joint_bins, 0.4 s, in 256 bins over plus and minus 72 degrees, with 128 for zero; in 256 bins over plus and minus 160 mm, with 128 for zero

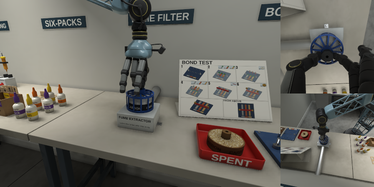R joints -19 70 -46 56 46 69 115, 949 0 182, 0 0 -100, -71 -70 0, 29, tips 0 -28 176, 30 99 175, 0 25 178, -30 96 176. Torso joints 590. Camera 720 -564 334, 36 88 -31, 93 -38 0

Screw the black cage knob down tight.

128 128 128 128 128 128 128 53 128 120 130 128 128 128 128 139 132 128 129 128 128
